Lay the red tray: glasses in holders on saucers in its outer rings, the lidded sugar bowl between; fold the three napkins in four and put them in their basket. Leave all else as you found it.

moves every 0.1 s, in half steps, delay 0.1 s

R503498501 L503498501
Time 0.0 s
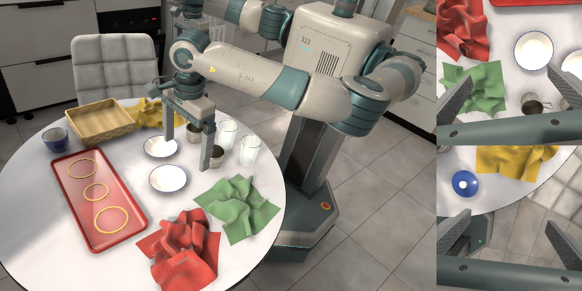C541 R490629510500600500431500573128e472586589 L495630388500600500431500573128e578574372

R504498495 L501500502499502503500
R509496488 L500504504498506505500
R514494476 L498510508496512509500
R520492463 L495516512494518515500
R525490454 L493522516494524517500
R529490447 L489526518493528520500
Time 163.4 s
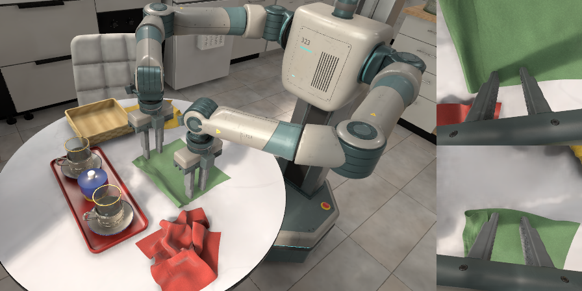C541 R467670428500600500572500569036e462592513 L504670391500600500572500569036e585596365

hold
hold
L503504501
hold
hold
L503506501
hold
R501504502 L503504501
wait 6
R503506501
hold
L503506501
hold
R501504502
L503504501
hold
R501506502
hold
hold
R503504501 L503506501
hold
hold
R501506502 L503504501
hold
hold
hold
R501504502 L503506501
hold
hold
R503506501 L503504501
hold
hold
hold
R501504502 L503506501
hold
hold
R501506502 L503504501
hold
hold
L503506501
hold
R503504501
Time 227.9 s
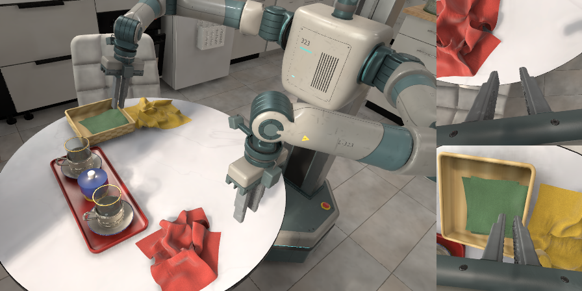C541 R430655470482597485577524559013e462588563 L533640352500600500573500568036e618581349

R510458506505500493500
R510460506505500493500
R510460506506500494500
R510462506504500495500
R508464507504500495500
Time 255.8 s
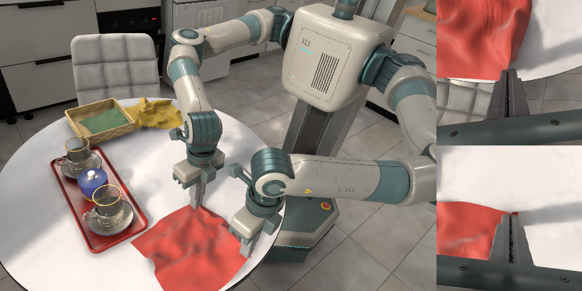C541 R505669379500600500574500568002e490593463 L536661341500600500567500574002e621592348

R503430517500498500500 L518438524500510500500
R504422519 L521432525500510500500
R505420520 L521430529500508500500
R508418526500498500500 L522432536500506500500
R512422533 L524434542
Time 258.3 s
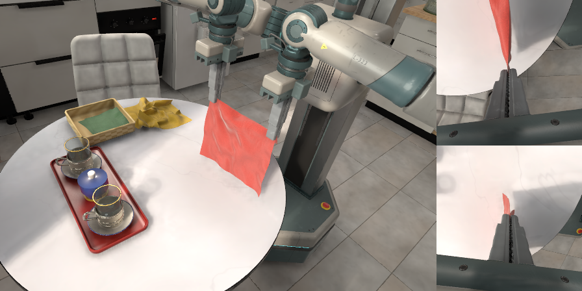C541 R512615431500600499572501569002e470560503 L548614394500600500573500569002e621564352

R486494584 L484494578
R480498583 L482498577
R476500580 L479500576
R476502576 L479502572
R478502567 L479502565
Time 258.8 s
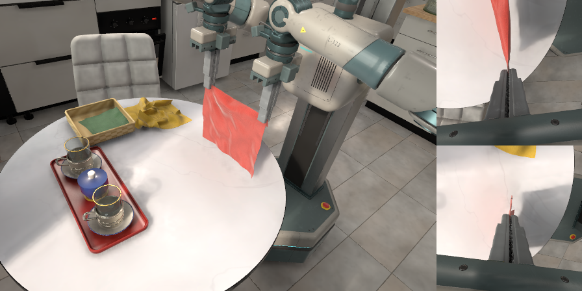C541 R507614448500600499572500569002e465561519 L544613410500600500573500569002e610560356

R481502556 L481502552
R487502542 L486502540
R493500525 L492500523502500499500
R498500513 Le492496507
L502498503
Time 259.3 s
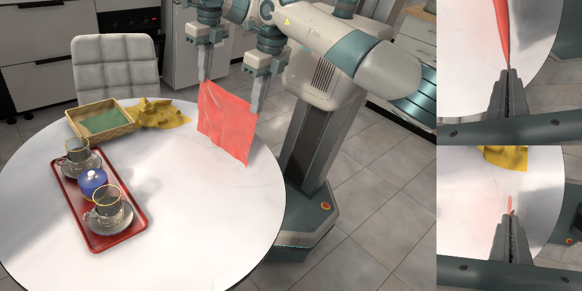C541 R503615458500600499572500569002e463563530 L540614419500600500573500569002e601559361

hold
hold
hold
hold
hold
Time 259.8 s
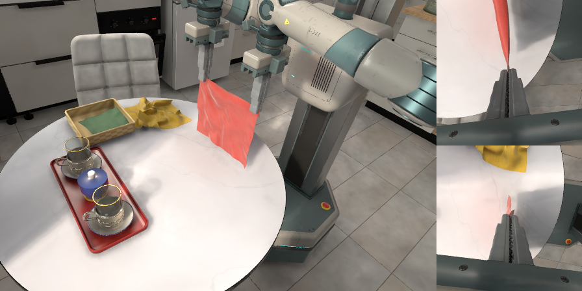C541 R503615458500600500572500569002e463564531 L540614419501600500573499569002e601558361

R503498498 L503500498
hold
R503498498
hold
hold
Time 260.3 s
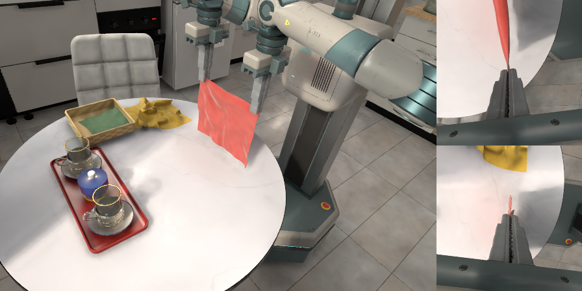C541 R504615458500600500572500569002e463563530 L540614419501600500573499569002e601558361

hold
hold
hold
hold
hold
R502506499 L502506499
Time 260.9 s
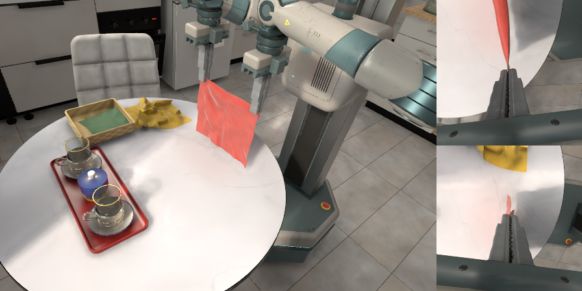C541 R504615458500600500572500569002e463563530 L540614419501600500573499569002e601558361

R498514497e499504498 L500514496
R493526492 L496526493498500501500
R489532488 L491536489
R483538482 L485542486
R478540478 L479542480
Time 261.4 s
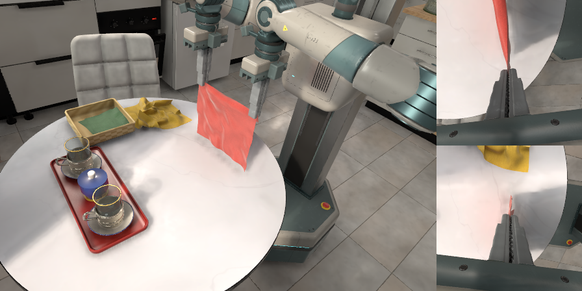C541 R502619456500600500572500569002e463565530 L539618418500600500573500569002e601561360

R474540474 L474542474
R470538471 L470540471
R469536469 L469538469
R468536468 L468536468
R468536468 L468536468
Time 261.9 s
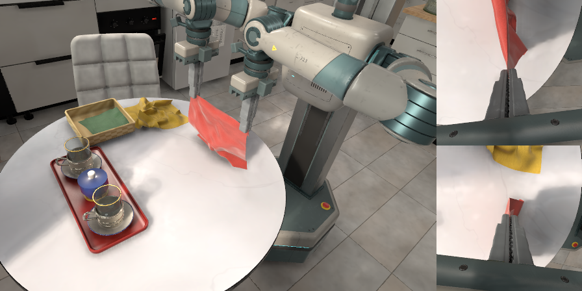C541 R497627451500600500572500569002e462571527 L534627412501600500573500569002e599567359

R466538469 L468538468
R466538469 L466536469
R467536470 L466536469
R469534469 L466536469
R468534468 L466536469
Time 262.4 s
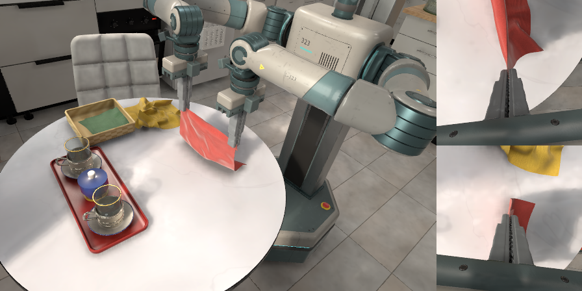C541 R489635444501600500572500569002e461576524 L526635405501600500573500569002e597574359

R466534469e502516476 L466536469e488524502
R466534469 L467534466e489518504
R465532467 L467534466
R465534467 L465534467
R465534467 L465534467
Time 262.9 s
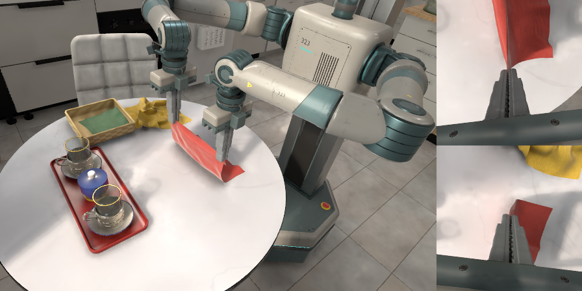C541 R482643437500600500572500569002e461580519 L519643398501600500573500569002e595578360

R466534469 L465534467
R466534469 L465534467
R468534468 L466534469
R466534469 L466534469
R465534467 L465534467
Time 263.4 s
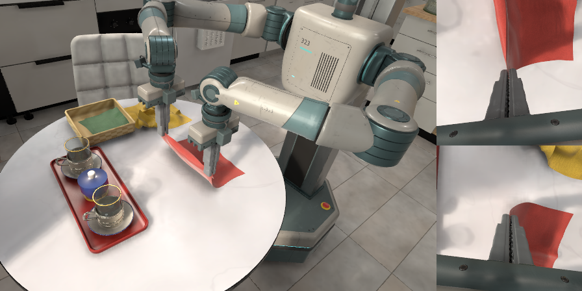C541 R475651430501600500572499569002e462584514 L511650391501600500573499569002e591583361

R468534468 L468534468
R466536469 L468536468
R466534469 L468536468
R466534469 L466536469
R470532471 L469534469
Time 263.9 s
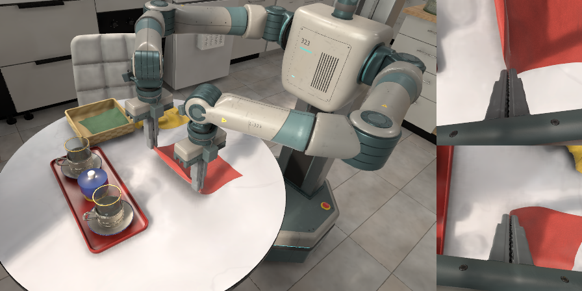C541 R467658423500600500572500569002e464589508 L504658384501600500573500569002e587588364

R474530474 L471530473
R478524478 L477524479e481510515
R482518485 L484518484e483506514
L491508489e487504510
hold
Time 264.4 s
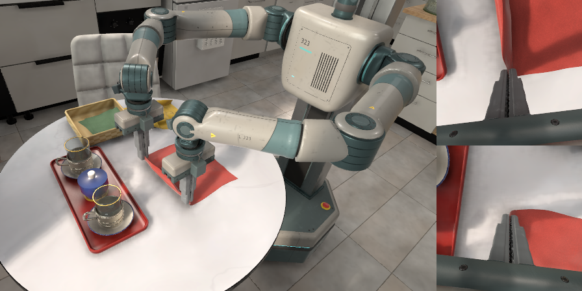C541 R461665418500600500572500569002e465592503 L498665379501600500573500569002e582592367

hold
R502496499
hold
hold
R503498501501500502534 L503498501500500500534
hold
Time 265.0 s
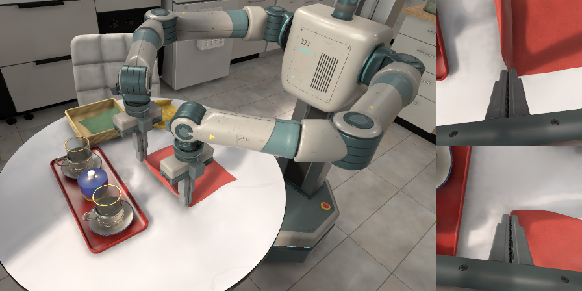C541 R461665417500600500572500569002e465593502 L497665378500600500573500569002e582592367

R503498501
hold
L501498502
hold
hold
hold
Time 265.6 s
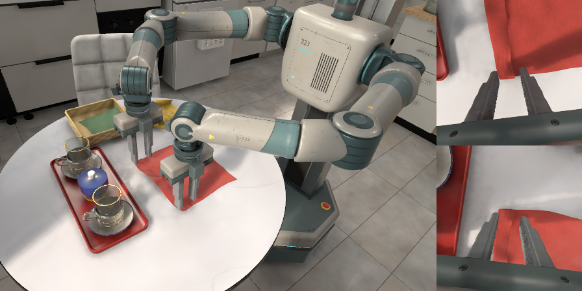C541 R461665417499600500572500569036e465593502 L497665378500600500573500569036e582592368

hold
R502490499 L503490501
R500482500 L502482499
R500470500499502498500 L502470499501500502500
R501462502 L502462499
R505460504 L505460504e502476499
R512464509 L511464512
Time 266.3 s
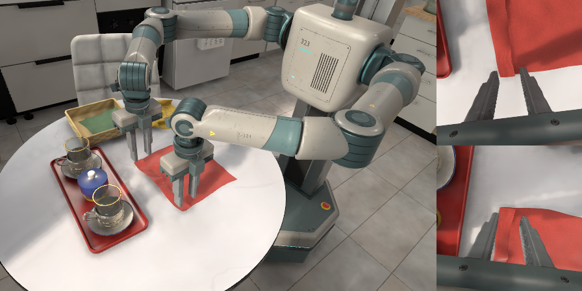C541 R460662417500600500573500568036e465591502 L497661378500600500573500569036e582590367

R523474517 L522474522
R534488524 L531488531
R540496530 L537498537
R544500533 L538500538
R544500533 L538502538
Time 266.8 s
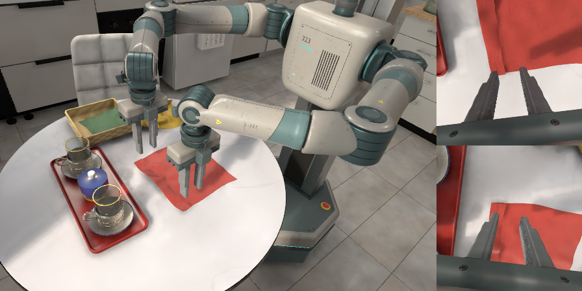C541 R465657420500600500573500568036e464587506 L501657382500600500573500569036e585587365

R540500530 L536502535
R533500525 L530502529500500500500
R526500517 L523502524
R518500511 L515500514
hold
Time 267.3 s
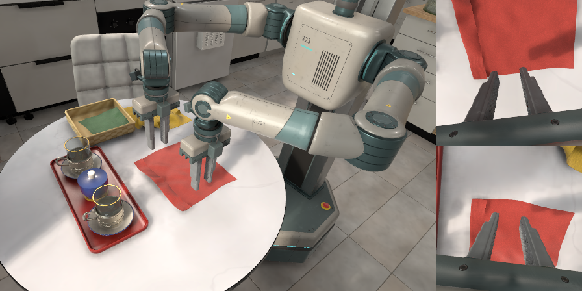C541 R472658426500600500573500568036e463588511 L508658389499600500573501569036e589587362

hold
hold
R501504502 L501504502
R500510504 L501510502
R500518509 L502518503
R501524511500498500500 L502524503
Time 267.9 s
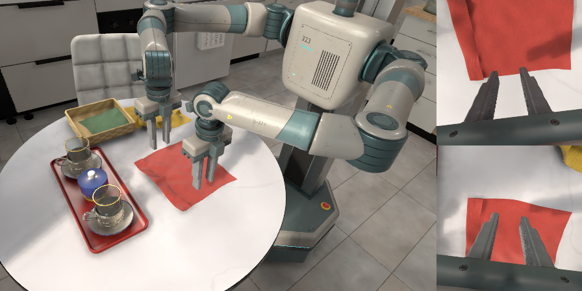C541 R473659427500600500573500568036e463588512 L508659390500600500573500569036e589588362

R502532512 L503532505e495516503
R501536511 L503536505e491516505
R502536508 L502536503
R502532503 L501532502
R501526502 L501526502
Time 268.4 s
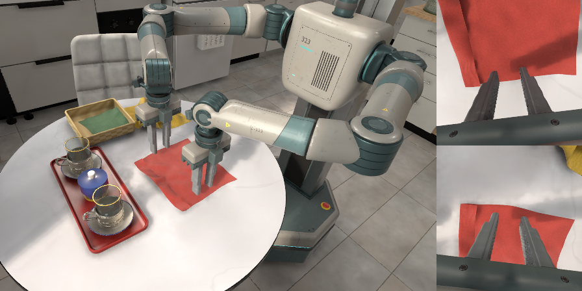C541 R473665429501600500573500569036e462592513 L508665391500600500573500569036e589591362

R503520501 L501520502
R503512501
L502504499
R503500501
hold
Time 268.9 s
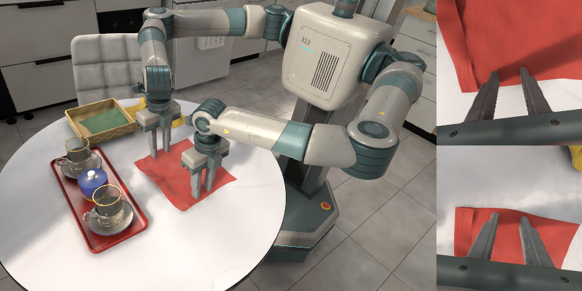C541 R473670429501600500572500569036e462595514 L508670391500600500573500569036e588593363

hold
L503498501
R501500502 L503500501
R501502502 L503502501
R503504501 L503504501
R502506499 L503506501
R502506499500500500490 L503508501502500499490
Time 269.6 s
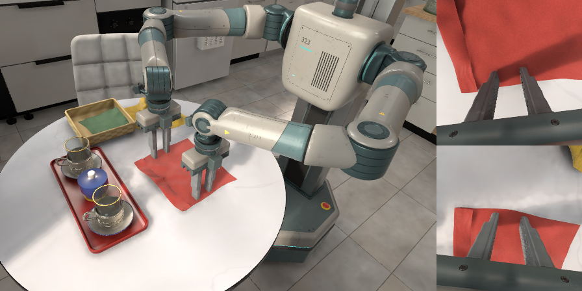C541 R473670429500600500572500569036e462595514 L508670391499600500573501569036e589593363

R502506499500500500490 L503506501502500499490
R502506499500500500490 L500506500500500500497
hold
hold
R503504501500500500496
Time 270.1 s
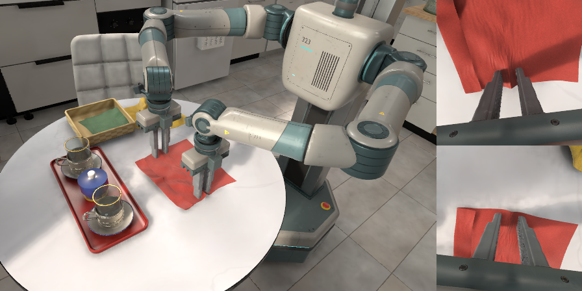C541 R473670429500600500573500569026e462595513 L508670391500600500573500569023e588594363

hold
hold
R503504501500500500490 L503504501500500500490
R503504501500500500490
R500504500500500500497 L503504501500502500497
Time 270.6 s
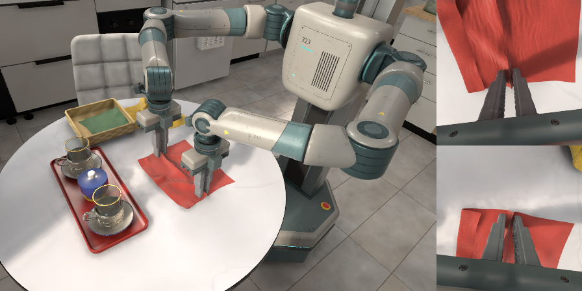C541 R473670429500600500573500569014e462595513 L508670391500600500573500569014e588594363

hold
hold
hold
R501504502500500500495 L503506501500500500495
R501506502500500500495 L503506501500500500495
R503504501500500500495
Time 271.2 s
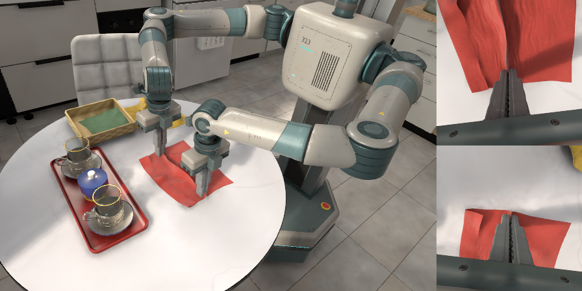C541 R473670429500600500573500569002e462595513 L508670391500600500573500568002e588594363

hold
hold
R503506501 L503504501
hold
hold
R501504502 L503506501
hold
hold
hold
L503504501
R503506501
L503506501
hold
R503504501
hold
hold
hold
R501506502 L503504501
hold
hold
R503504501 L503506501
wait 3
R503506501
hold
L503504501
R501504502
L503506501
hold
R503506501
hold
hold
R503504501
hold
hold
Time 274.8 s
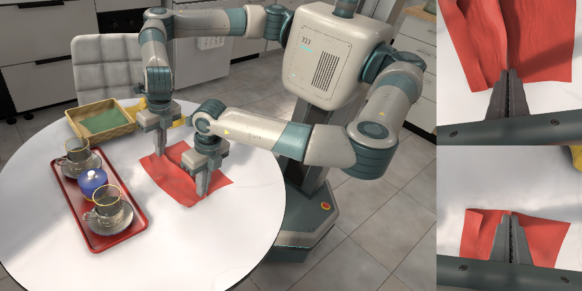C541 R473670429500600500573500569002e462595513 L508670391500600500573500568002e588594363

R501506502
L503504501
hold
R503504501
L503506501
hold
hold
R503506501
hold
hold
R501504502
hold
hold
R503506501
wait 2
R500498500 L503496501
R500488500 L500486500
R499472498 L500472500
R499456498 L500456500
R501444497 L500444500
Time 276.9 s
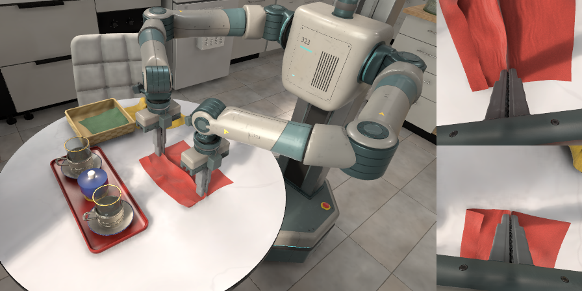C541 R473669429500600500573500569002e462595513 L508669390500600500573500568002e588593363

R501438497 L501438497502498499500
R498436497 L501438497
R498434497 L499436498
R497436495 L499434498
R495434496 L498436497e498462505
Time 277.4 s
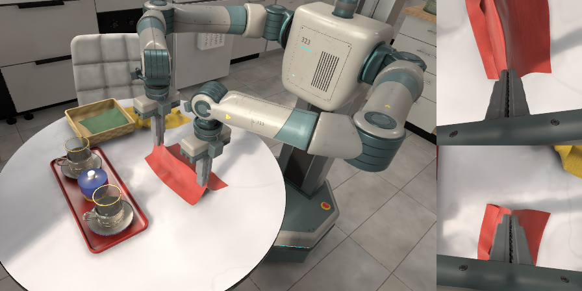C541 R472657428500600500573500569002e462589513 L508657390500600501573499569002e588587363

R494436494 L496436493
R491436492 L492438491
R490440490e506466483 L490440490
R490446490 L491448489
R491458492 L492456491
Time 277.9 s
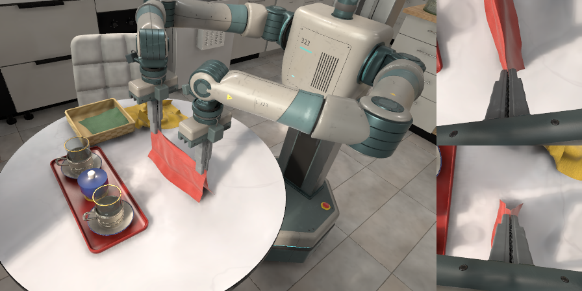C541 R470644427500600500573500569002e463582511 L506644389501600501573499569002e588579364

R494468494 L496468493
R498480497 L498480497
hold
hold
hold
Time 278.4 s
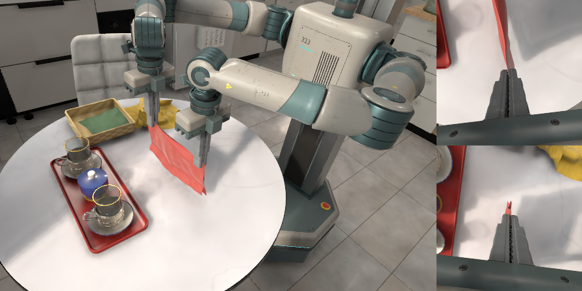C541 R469638425500600500573500569002e464578510 L505637387501600501573499569002e587575365

hold
hold
hold
hold
hold
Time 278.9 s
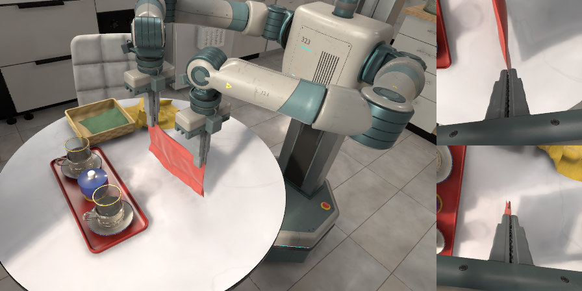C541 R469638425500600500573500569002e464578510 L505637387501600501572499569002e587575365

hold
hold
hold
hold
hold
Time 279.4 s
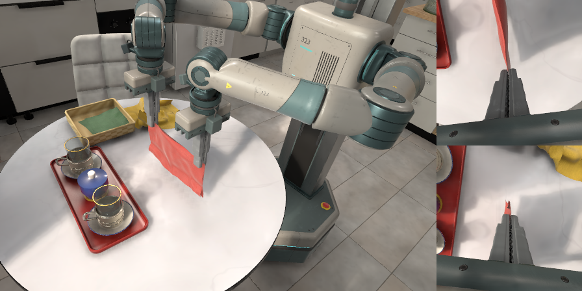C541 R469638425500600500573500569002e464578510 L505637387501600501572499569002e587575365

hold
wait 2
R503504501 L503504501499500503500
R504512502499500503500 L504512500498500504500
R505522504497500506500 L505524502494500506500
R507530505495500507500 L509532504492500507500
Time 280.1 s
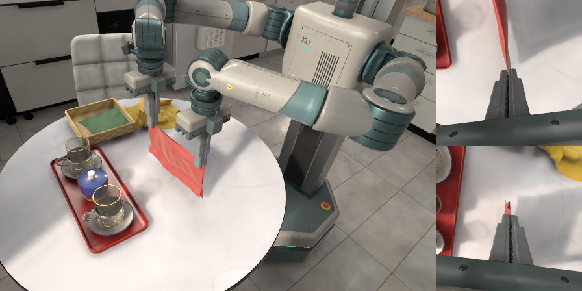C541 R469639425499600500573501569002e464579510 L505639387499600500572501569002e587576365

R512534509492500509500 L512536509492500509500
R517536513492500509500 L517538513492500509500
R521534520490502510500 L522536518492500509500
R526534522490500510500 L523534521490500510500
R527534524490500510500 L527534524491500512500
